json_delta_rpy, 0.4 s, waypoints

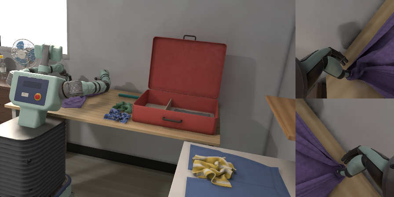R 809 -180 26, 11 1 -99, 98 15 11, 25, tips 12 20 105, 18 58 105, 4 59 105. L 805 201 25, 10 0 -99, -99 13 -10, 25, tips 12 -20 105, 18 -58 105, 3 -58 105. Base. Camera -1443 -1121 748, 93 22 -31, 26 -96 8

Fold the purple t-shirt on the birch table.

{"right": {"position": {"x": -3.4, "y": -2.6, "z": 29.5}, "rotation": {"roll": -0.2, "pitch": 0.2, "yaw": 0.2}, "grip": 0.41, "thumb": {"thumb_x": 0.0, "thumb_y": -4.4, "thumb_z": 0.0}, "index": {"index_x": -0.2, "index_y": 3.8, "index_z": 0.0}, "middle": {"middle_x": 0.0, "middle_y": 3.2, "middle_z": 0.0}}, "left": {"position": {"x": -3.6, "y": 2.6, "z": 30.5}, "rotation": {"roll": 0.0, "pitch": 0.0, "yaw": -0.2}, "grip": 0.42, "thumb": {"thumb_x": 0.0, "thumb_y": 3.4, "thumb_z": -0.1}, "index": {"index_x": 0.0, "index_y": -3.7, "index_z": 0.0}, "middle": {"middle_x": 0.0, "middle_y": -3.6, "middle_z": 0.0}}, "base": {"forward": 0.1, "left": 0.0, "turn_left": 0.0}}
